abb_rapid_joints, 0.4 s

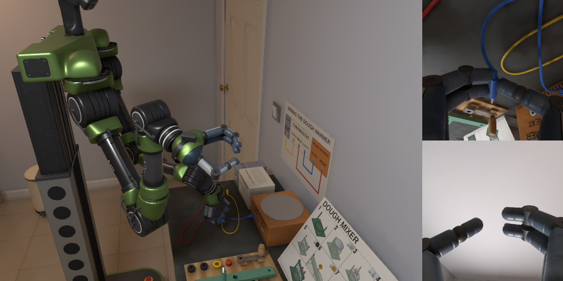R joints 58 35 141 0 -107 -75, 436 -616 1442, 94 -31 -13, 34 84 43, 23, tips 0 -20 129, 12 19 131, -12 19 131. L joints -54 23 76 -38 -78 -92, 483 -226 918, 13 -25 -96, 89 46 0, 4, tips 0 13 126, 12 -8 129, -12 -10 129. Torso joints 710. Base. Camera 238 -1242 1808, 18 87 -45, 98 -21 -1
T_ROB_R: MoveAbsJ [57.6,34.5,140.6,0.5,-106.8,-74.7], vmax, fine, tool0;
T_ROB_R: g_MoveTo 22.7;
T_ROB_R: Set_thumb [0.0,-20.4,129.5];
T_ROB_R: Set_index [11.5,19.4,130.7];
T_ROB_R: Set_middle [-11.5,19.4,130.7];
T_ROB_L: MoveAbsJ [-53.8,22.5,75.9,-37.9,-78.2,-92.0], vmax, fine, tool0;
T_ROB_L: g_MoveTo 4.3;
T_ROB_L: Set_thumb [0.0,12.5,126.4];
T_ROB_L: Set_index [11.5,-8.0,128.9];
T_ROB_L: Set_middle [-11.5,-9.6,129.5];
Set_torso [710.2];
Set_base [0.0,0.0,0.0];

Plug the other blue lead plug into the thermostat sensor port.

T_ROB_R: MoveAbsJ [57.5,34.5,140.5,0.4,-106.8,-74.7], vmax, fine, tool0;
T_ROB_R: g_MoveTo 23.1;
T_ROB_R: Set_thumb [0.0,-21.3,129.4];
T_ROB_R: Set_index [11.5,19.6,131.1];
T_ROB_R: Set_middle [-11.5,19.6,131.1];
T_ROB_L: MoveAbsJ [-45.1,23.7,75.7,-33.8,-89.0,-74.2], vmax, fine, tool0;
T_ROB_L: g_MoveTo 0.0;
T_ROB_L: Set_thumb [0.0,4.1,122.0];
T_ROB_L: Set_index [11.5,-1.1,125.4];
T_ROB_L: Set_middle [-11.5,-2.0,125.5];
Set_base [-0.2,0.0,0.0];
